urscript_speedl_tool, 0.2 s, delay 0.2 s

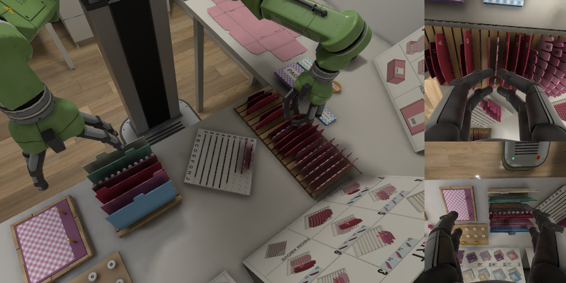R -237 425 215, 0 100 0, 83 0 56, 126, tips 18 -74 147, 18 74 147, -18 74 147, -18 -74 147. L 263 560 426, -8 99 -8, 59 -1 -81, 6, tips 18 11 146, 18 -11 146, -18 -11 146, -18 11 146. Base. Camera 654, 3 86 51, 100 -4 0

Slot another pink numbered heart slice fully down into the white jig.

speedl(in_tool([0.000, 0.000, 0.000, 0.00, 0.00, 0.00]), a=5) # right
rq_move(0) # right
set_thumb([0.000, 0.000, 0.000]) # right
set_index([0.000, 0.000, 0.000]) # right
set_middle([0.000, 0.000, 0.000]) # right
set_ring([0.000, 0.000, 0.000]) # right
speedl(in_tool([0.017, 0.001, 0.021, 0.00, 0.00, 0.00]), a=5) # left
rq_move(242) # left
set_thumb([0.000, 0.000, 0.000]) # left
set_index([0.000, 0.000, 0.000]) # left
set_middle([0.000, 0.000, 0.000]) # left
set_ring([0.000, 0.000, 0.000]) # left
set_base([0.000, 0.000, 0.00])
